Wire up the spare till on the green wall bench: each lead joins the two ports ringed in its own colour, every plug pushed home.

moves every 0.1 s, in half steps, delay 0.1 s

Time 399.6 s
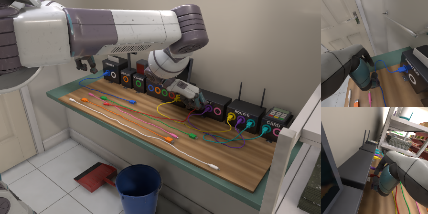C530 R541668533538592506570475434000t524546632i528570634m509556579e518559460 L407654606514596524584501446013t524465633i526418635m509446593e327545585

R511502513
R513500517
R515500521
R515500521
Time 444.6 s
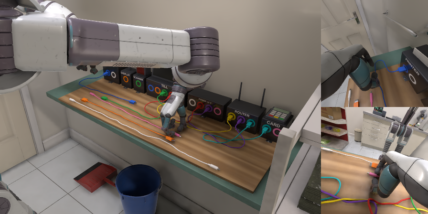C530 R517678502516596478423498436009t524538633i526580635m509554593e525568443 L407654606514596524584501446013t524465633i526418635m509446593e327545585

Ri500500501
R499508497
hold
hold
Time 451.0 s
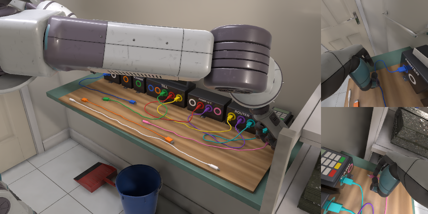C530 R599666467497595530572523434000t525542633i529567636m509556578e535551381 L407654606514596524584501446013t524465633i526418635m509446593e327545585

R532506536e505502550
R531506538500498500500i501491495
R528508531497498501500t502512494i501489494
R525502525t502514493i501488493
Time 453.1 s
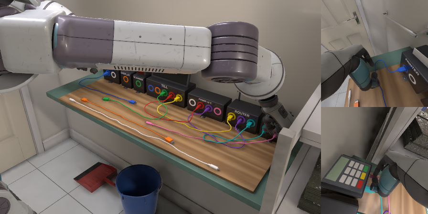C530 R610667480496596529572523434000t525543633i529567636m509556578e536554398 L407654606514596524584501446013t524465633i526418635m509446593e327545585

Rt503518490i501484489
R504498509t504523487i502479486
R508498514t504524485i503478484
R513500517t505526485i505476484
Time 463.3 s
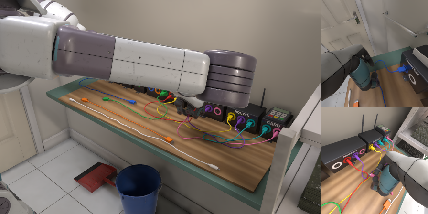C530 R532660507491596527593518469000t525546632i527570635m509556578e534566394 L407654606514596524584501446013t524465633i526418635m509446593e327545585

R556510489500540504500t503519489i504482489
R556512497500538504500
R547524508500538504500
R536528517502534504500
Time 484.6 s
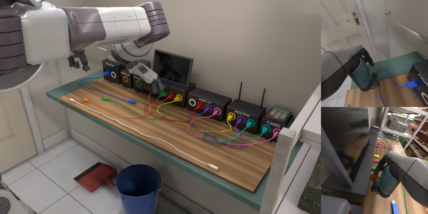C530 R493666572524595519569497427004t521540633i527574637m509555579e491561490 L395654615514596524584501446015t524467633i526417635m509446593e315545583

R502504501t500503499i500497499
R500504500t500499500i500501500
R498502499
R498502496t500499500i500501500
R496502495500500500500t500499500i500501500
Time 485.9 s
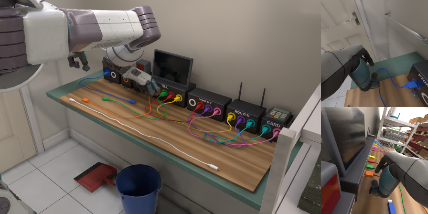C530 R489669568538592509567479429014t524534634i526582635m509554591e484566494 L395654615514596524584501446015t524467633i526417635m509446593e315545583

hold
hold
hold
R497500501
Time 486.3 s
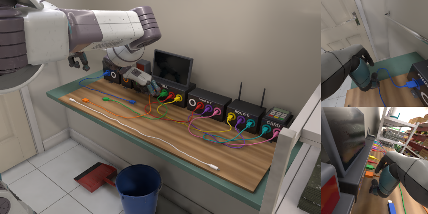C530 R490669568538592509567479429013t524535634i526582635m509554593e484566494 L395654615514596524584501446015t524467633i526417635m509446593e315545583

hold
hold
hold
R499500502t500502500i500496500
R496498502t500504500i500495500e500512496
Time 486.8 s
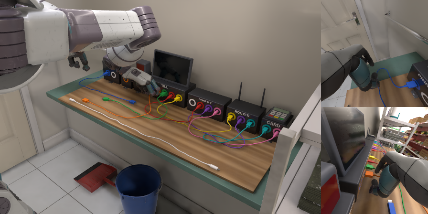C530 R489668568538592509567479429013t524535634i526582635m509554593e484566495 L395654615514596524584501446015t524467633i526417635m509446593e315545583

Ri500495500e502514497
Ri500495500
Rt500502499i500495500
Ri500495500
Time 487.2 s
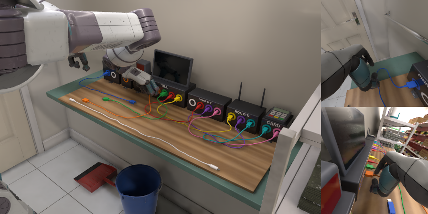C530 R489668568538592509567479429006t524538634i526576635m509554593e484568494 L395654615514596524584501446015t524467633i526417635m509446593e315545583

Rt500503500i501495500
R501502498t500503500i501495500
R501504498t500504500i500500499
R502504501t500504500
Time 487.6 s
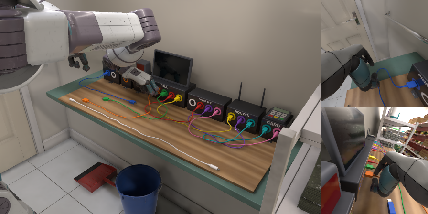C530 R489668568538592509567479429001t524541633i527570636m509554593e484568494 L395654615514596524584501446015t524467633i526417635m509446593e315545583

R506502509t500504500
R511500516t500504500i500501500e496516500
R514500520t500504500e494522499
R517500522t500504500i500499499e494522499
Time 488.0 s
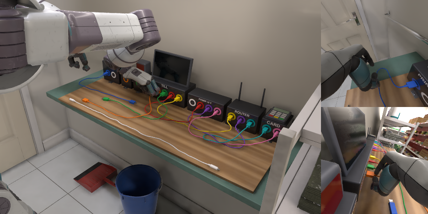C530 R490669569537592508567479429000t524546633i526576636m509554593e483570493 L395654615514596524584501446015t524467633i526417635m509446593e315545583

R517498522t501502498i501495497
R518500520501500498500t502509494i503485492m500500497
R518498520t503516490i505477488m500499496
R517498518t503519489i505474486
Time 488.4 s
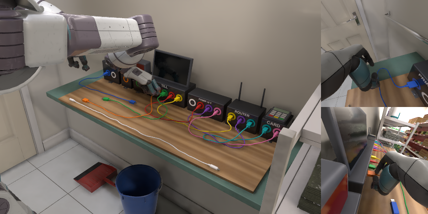C530 R490669570538592508566479428000t524548632i526579637m509555591e483572494 L394653615515596524584501446015t524467633i526417635m509446593e314545583

R509498508m500500496
R502500497m500500496
R500502496m500500496
Rm500500496
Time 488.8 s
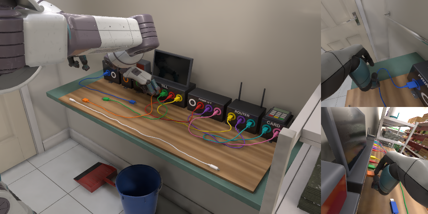C530 R490668570538592509566479428000t523550632i528576637m509554586e484571493 L395654615515596524584501446015t524467633i526417635m509446593e315545583

hold
Rm500500496
hold
Ri503477486m500500497
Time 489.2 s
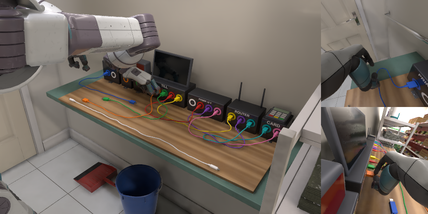C530 R490668570538592509567479429000t523549632i528575637m509554582e484571493 L395654615514596524584501446015t524467633i526417635m509446593e315545583

hold
Rm500501498
hold
R504500500
R501498503
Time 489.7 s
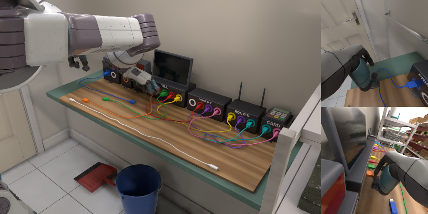C530 R490668570538592509567479429000t523549632i527575637m509555579e484571493 L395654615514596524584501446015t524467633i526417635m509446593e315545583

R503496507
R507498511
R516498517
R520498521e492510502
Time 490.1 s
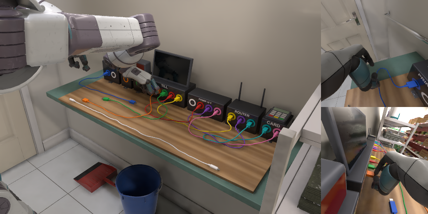C530 R489668570538592508567479429000t523549632i526575637m509555579e483571494 L395654615514596524584501446015t524467633i526417635m509446593e315545583

R524498526e493512500
R527502526
R527504526
hold
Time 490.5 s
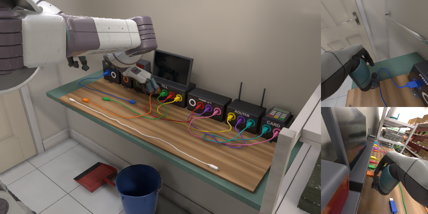C530 R489667571538592508566479428000t523550632i526576637m509555579e482573493 L394653614515596524584501446015t524467633i526417635m509446593e315545583

R520504517
R510504504
R505504499
R505506499
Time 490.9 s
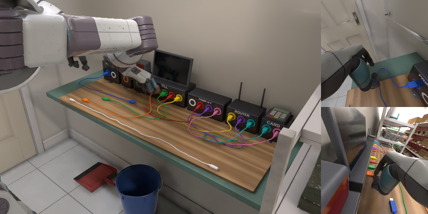C530 R489667571538592509566479428000t523550632i526575637m509555579e484572493 L395654615515596524584501446015t524467633i526417635m509446593e315545583

hold
hold
R506502501t504519489m500501500 L498500503
R505502499t503515491i504480488m500500501 L481500516i500499500
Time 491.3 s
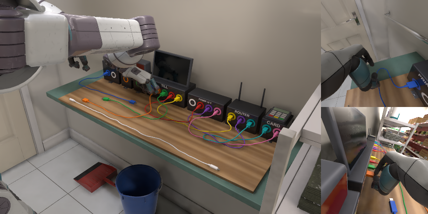C530 R489668570538592509567479429000t524549632i527575637m509555579e484573493 L394654615514596524584501446015t524467633i526417635m509446593e315545583

R503502495t501502497i501492493m500499507 L459500533e454506491
R502500492t501489502i500504498m500498510 L438500549e430514483
R502500492t500485504i499509499m500500508 L426500556
R501498494t500484504i499511500m500501508 L426498556
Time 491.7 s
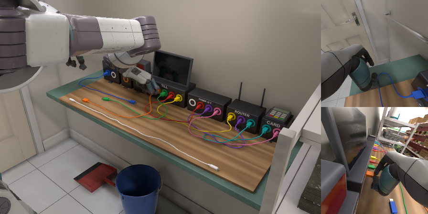C530 R490668570538592509567479429000t524544632i527575634m509554587e485572492 L385655623514596524584501446015t524467633i526416635m509446593e303547581

R500498496t500491500i499506501 L435498549
Rt500498498 L447498540
R499496497 L460498532
R494482491502508501500 L478498517
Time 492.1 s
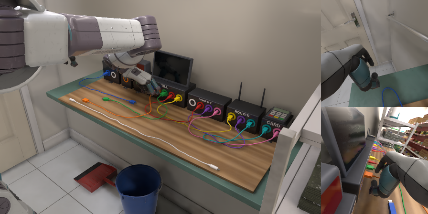C530 R490668569538592508567479428016t524533633i525583635m509555593e485572491 L373654632514596524584501446015t524467633i526416635m509446593e293547577

R485468482503516502500
R481462474504526505500e511480497
R477470469504534505500e504476505
R467478477504538505500e492476514
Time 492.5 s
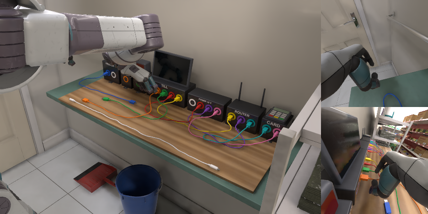C530 R487662565537593506557482420015t524534633i526583635m509555593e488568491 L371654633514596524584501446015t524467633i526416635m509446593e293547577

R453488488505538503500e479486520
R449496499507538504500e471504520
R448504508507538504500e468532513
R451510512507536504500e466552510 L500500500
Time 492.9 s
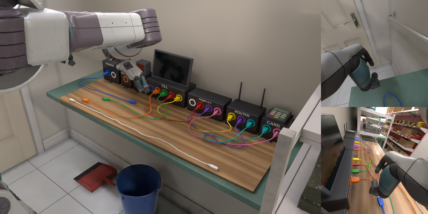C530 R477659562536593501535488407015t524534633i526583635m509555593e483569494 L371654634514596524584501446015t524467633i526416635m509446593e293547577

R451514512505536503500
R453510516508536502500
R451510515509538501500
R451512515509536501500
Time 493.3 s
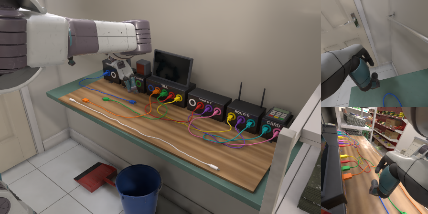C530 R467662565533594496509493401015t524534633i526583635m509555593e475577497 L371654634514596524584501446015t524467633i526416635m509446593e293547577

R451512515507536500500
R454510514507534500500
R459508513507530500500
R474506508504518500500
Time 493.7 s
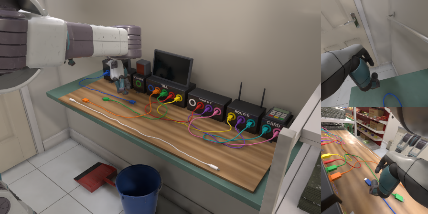C530 R457664568532594493484498401015t524534633i526583635m509555593e468581500 L371654634514596524584501446015t524467633i526416635m509446593e293547577

hold
hold
R501500498502500501500
R500500500
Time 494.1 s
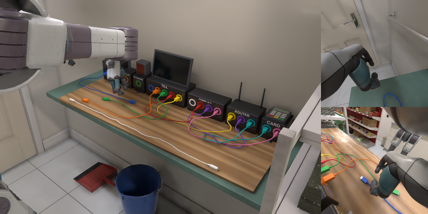C530 R455665568532594492479499402015t524534633i526583635m509555593e467581500 L371654634514596524584501446015t524467633i526416635m509446593e293547577

hold
R502502501
R510520499
R519538495
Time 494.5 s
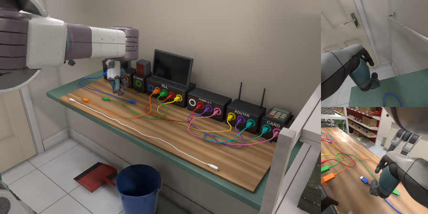C530 R456665568532595493479500402015t524534633i526583635m509555593e467582500 L371654634514596524584501446015t524467633i526416635m509446593e293547577

R524550496
R523550497
R513544498
R504534498
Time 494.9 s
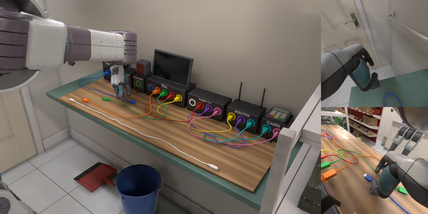C530 R460676568531595492478499402015t524534633i526583635m509555593e464586499 L371654634514596524584501446015t524467633i526416635m509446593e293547577

R495520492
R491508485
R487500478
R489498477500502500500
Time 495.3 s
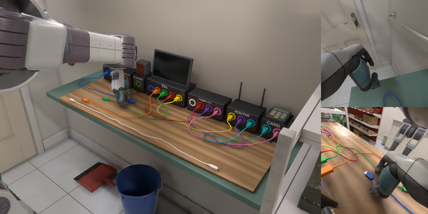C530 R459678566532595493479500402015t524534633i526583635m509555593e466588498 L371654634514596524584501446015t524467633i526416635m509446593e293547577

hold
R496500495
hold
hold
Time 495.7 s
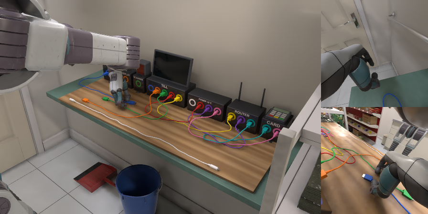C530 R458678563532595492478500402015t524534633i526583635m509555593e468588497 L371654634514596524584501446015t524467633i526416635m509446593e293547577

R500500500
hold
R502500501
hold
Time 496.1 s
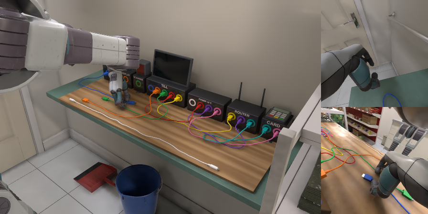C530 R457678563532595492478499402015t524534633i526583635m509555593e468588497 L371654634514596524584501446015t524467633i526416635m509446593e293547577

R502500501
hold
hold
R504498512500510496500
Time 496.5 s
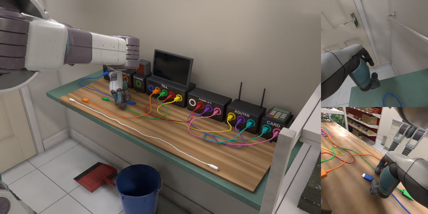C530 R458678563532595492478499403015t524534633i526583635m509555593e468588497 L371654634514596524584501446015t524467633i526416635m509446593e293547577

R508498521500520493500
R512500519499524490500
R516506508496522491500 L499502502
R517510499497514493500
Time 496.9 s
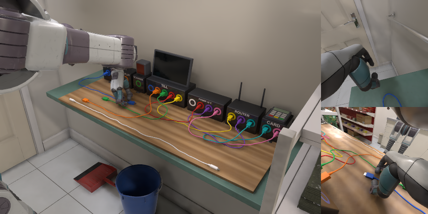C530 R460678566535593487465500406015t524534633i526583635m509555593e459589500 L371654634514596524584501446015t524467633i526416635m509446593e293547577

R512510496
R507508497
hold
Rt501499501
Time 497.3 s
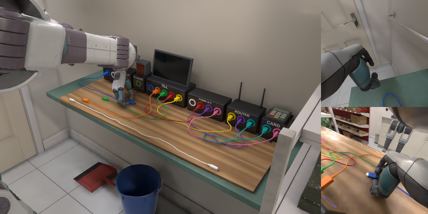C530 R461679566536592485461500408015t524534632i526583635m509555593e458589500 L371654633514596524584501446015t524467633i526416635m509446593e293547577

R504508498500500500500
Rt501499502
hold
Rt501501501i500499500
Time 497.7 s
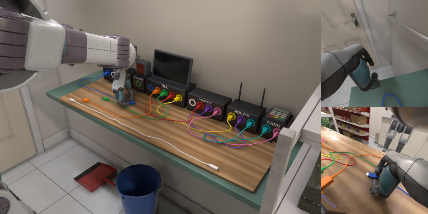C530 R461679566536592485461500408015t524534632i526583635m509555593e459589500 L371654633514596524584501446015t524467633i526416635m509446593e293547577

R505504499500506500500t501504501i501495500
R505500499500510500500
hold
R502504497t500502500i500495500
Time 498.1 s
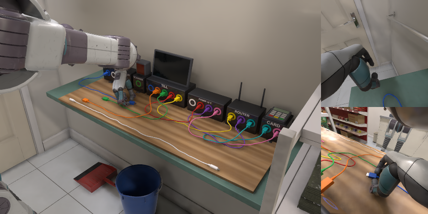C530 R462679566535592484457501410009t524537633i527578635m509555593e459589500 L371654634514596524584501446015t524467633i526416635m509446593e293547577

R499506497
Rt500501500i500496500
Rt500503500i501495500
R501506498i500501500
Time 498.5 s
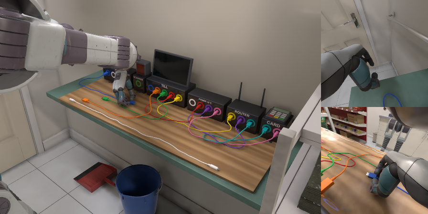C530 R462679566536592484457501410007t525538633i527574635m509555593e459589500 L371654634514596524584501446015t524467633i526416635m509446593e293547577

Rt500503499i501497498
Rt501511495i502490494m500499497
Rt501518492i503482490m500499496
Rt501520491i503482490
